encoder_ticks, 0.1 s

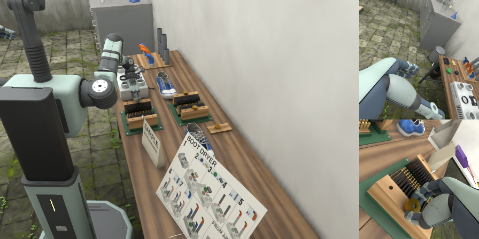R joints 115 1 12 75 60 -67 116, 458 -272 92, 0 -1 -100, -93 -36 0, 22, tips 13 21 104, 20 56 105, 6 55 105, -9 36 47. L joints 153 77 73 106 72 -18 18, 479 313 449, 36 -84 -42, -77 -51 38, 81, tips 13 10 103, 18 -89 104, 3 -89 105, -11 -90 102. Torso joints 694. Base. Camera -941 -535 967, 81 1 -59, 2 -100 1
3356,2065,2189,2901,2734,1288,3363,22,13,21,104,20,56,105,6,55,105,-9,36,47,3787,2926,2883,3250,2868,1839,2256,81,13,10,103,18,-89,104,3,-89,105,-11,-90,102,694,0,0,2048

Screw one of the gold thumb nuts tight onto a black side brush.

3309,2152,2247,2801,2811,1195,3511,7,16,37,99,19,49,103,5,48,102,-9,36,47,3787,2926,2884,3250,2869,1838,2256,81,13,10,103,18,-89,104,3,-89,105,-11,-90,102,694,0,0,2048
